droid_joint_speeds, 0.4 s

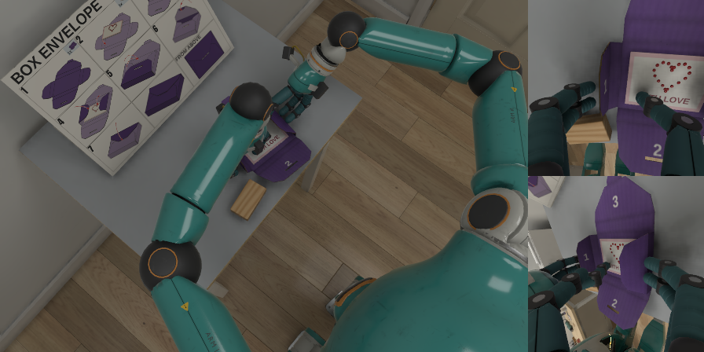R joints 64 72 -27 102 108 -69 133, 528 -189 861, 10 67 -74, -10 -73 -68, 73, tips 0 -46 146, 12 44 147, -12 45 146. L joints 115 18 -73 68 -97 97 -20, 517 -79 825, 1 12 -99, -7 -99 -13, 52, tips 0 35 145, 12 -34 147, -12 -34 146. Torso joints 374. Base. Camera 258 115 1748, 21 -21 -96, -70 -71 0

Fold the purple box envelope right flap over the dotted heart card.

[0.23, -0.15, -0.07, -0.41, 0.09, -0.29, -0.21, 0.44, 0.000, 0.000, 0.000, 0.000, 0.000, 0.000, 0.000, 0.000, 0.000, 0.00, 0.00, 0.00, 0.00, 0.00, 0.00, 0.00, 0.56, 0.000, 0.000, 0.000, 0.000, 0.000, 0.000, 0.000, 0.000, 0.000, 0.000, 0.000, 0.000, 0.000]
